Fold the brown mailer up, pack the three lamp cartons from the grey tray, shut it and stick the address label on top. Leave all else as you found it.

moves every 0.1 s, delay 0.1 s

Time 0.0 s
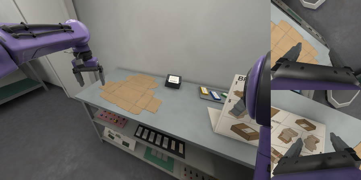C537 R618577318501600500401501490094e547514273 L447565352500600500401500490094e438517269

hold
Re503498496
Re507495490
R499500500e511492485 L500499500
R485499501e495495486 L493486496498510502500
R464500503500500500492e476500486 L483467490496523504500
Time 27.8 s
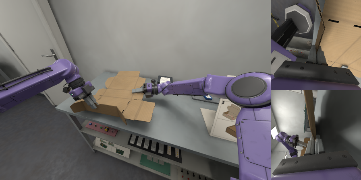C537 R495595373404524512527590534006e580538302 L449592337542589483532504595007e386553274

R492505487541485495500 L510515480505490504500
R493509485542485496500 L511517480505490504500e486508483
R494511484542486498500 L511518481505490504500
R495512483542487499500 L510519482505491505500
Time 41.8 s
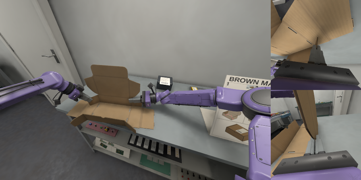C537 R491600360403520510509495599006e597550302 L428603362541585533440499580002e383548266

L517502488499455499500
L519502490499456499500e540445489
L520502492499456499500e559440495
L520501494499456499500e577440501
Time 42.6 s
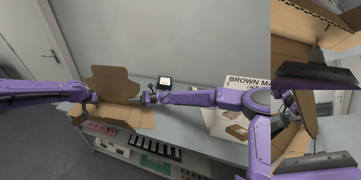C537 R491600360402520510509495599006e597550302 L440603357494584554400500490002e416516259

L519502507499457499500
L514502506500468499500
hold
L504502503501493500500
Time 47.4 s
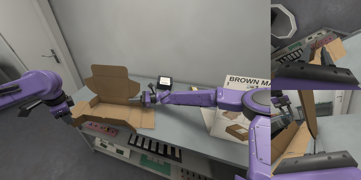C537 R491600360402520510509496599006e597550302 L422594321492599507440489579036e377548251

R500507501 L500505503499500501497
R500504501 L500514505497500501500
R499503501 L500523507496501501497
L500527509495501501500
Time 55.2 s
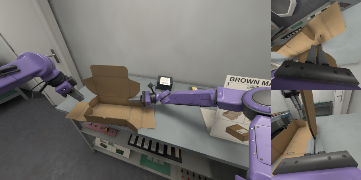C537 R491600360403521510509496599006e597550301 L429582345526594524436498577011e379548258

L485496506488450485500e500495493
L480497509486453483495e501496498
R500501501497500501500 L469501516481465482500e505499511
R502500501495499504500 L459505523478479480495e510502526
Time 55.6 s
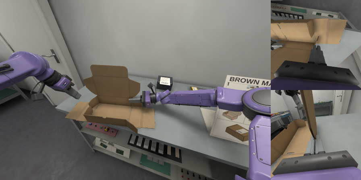C537 R491600360403521510509496599006e597550301 L424581347528592527407519532002e379547255

R503499503493499506500 L451514526479492477500e511511535
R504498504492499508500 L448522524483498474500e508521536
R504496504492499508500 L448531518490500471500
R504496504493499508500 L449536513495499469500
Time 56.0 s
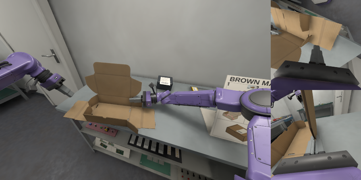C537 R492600360402516508509504600006e597551302 L409585354549587510413548513000e382549264

R505496504493499509500 L450538509498498469500
R505496504493499509500 L453537508499497471500
R504497503494499507500 L465528506500498478500
L480517504
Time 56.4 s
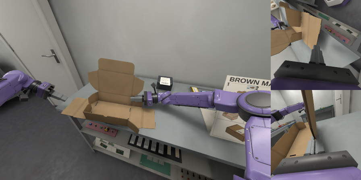C537 R493598361401508506507512599006e598554303 L394597357575566508434574510000e383562273

L492507502
R501500500500500502500
hold
hold
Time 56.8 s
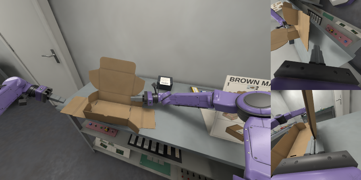C537 R493598362400506506507515599006e598555303 L390600358580560509439579510000e385568278

L504508496499499498500
L508515492499498495500
L511522488499497493500
L513523487499497493500
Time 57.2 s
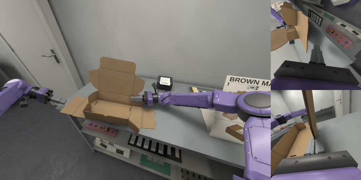C537 R493598362400506506507515599006e598555303 L391603356581558509441581508000e383568276

L517521488499497494500
L522516490499498495500
L526511492
L529504495
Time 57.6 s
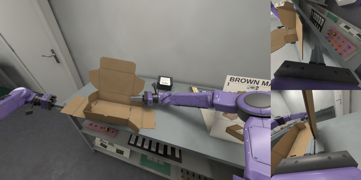C537 R494598362400506506507514599006e598555303 L397609353584552511447584506000e378569268

L527494497501499500500
L523484500501498500500
R499502500499500498500 L518476501502498500500
R497504501499500496500 L516473502502498499530
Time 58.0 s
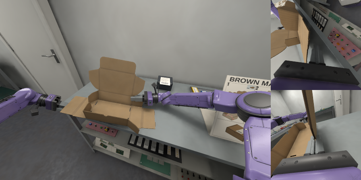C537 R493598362400506506507514599006e598555303 L405608352585552513447585506000e375568264

R496505501499500493500 L518477502501498498500
R495506501499500492500 L522484502501498497537e497501493
R495506501499500491500 L526490502501498497500e497503494
R495506501499500492500 L527494502501498497510e498501495
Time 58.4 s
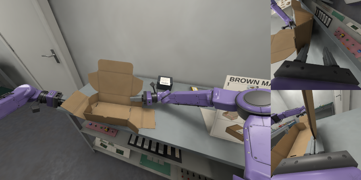C537 R492600362401513506508515598006e596552303 L411601352585550515449586506049e374566261

R496504500499500494500 L527496501e499498497
L527498500501499499507e499499497
L528499500501498500500
L528500501501498501500
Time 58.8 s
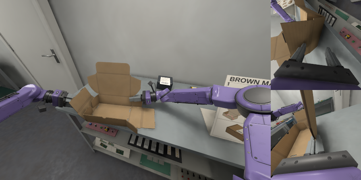C537 R491600362402520506509516598006e593549303 L420599353586548517450587506066e374566260

L527499501501497502500
R499501499501499500500 L526497500502497503504
R499501498505499499500 L526495500503496504500
R499501495510500498500 L526495500503496505500
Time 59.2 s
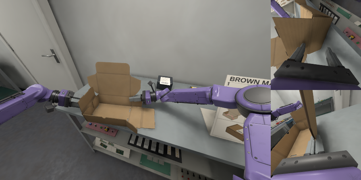C537 R491600362402519506509515598006e593549303 L428599353584550521448585506070e373565259

R498501493513500497500 L525495501504495506500
R498502493514500497500 L526496501504495507500
R498502494510499497500 L527496502505495508500
R498502496506499498500 L527498502506495510497
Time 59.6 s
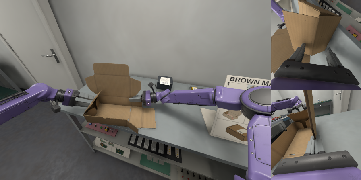C537 R492600361403520509510502599006e596549302 L436597353580554527443582506070e373563257

L520503503506495513500
L512507503506495515500
L507510503506496516500
L506512504505496516496
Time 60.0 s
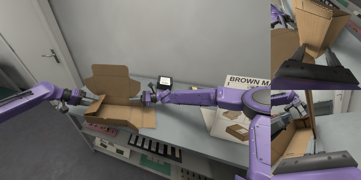C537 R492600360403521509509499600006e597549301 L441597354570562535431572508067e374560256

L506514504506497516500
L506515504506497516497e505488503
L505516504506497516500
L505517504506497515496
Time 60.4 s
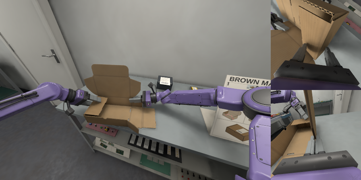C537 R492600360403521509509499600006e597549302 L442600355556572542419557510061e376555256

L504518505507497515500
L504518505507497514497
L503517504506498514500
L503515504504499513496
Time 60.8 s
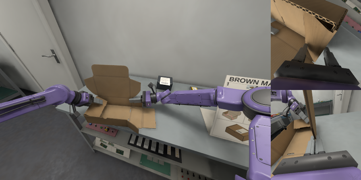C537 R492600360403521509509499600006e597549302 L442604356541576550409541510056e378550257

L502513503503499513500
L502511503502499512496
L501510503502500512500
L501510503502500512496e513487508
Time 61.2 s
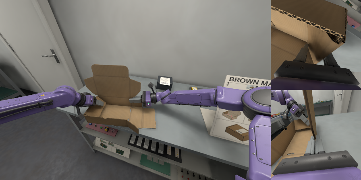C537 R492600360403521509509499600006e597549302 L442607356528579554404526510051e382544259

L500509503502500512500
L500508503502500512496
L499507502501500513500
L498507502501500513496
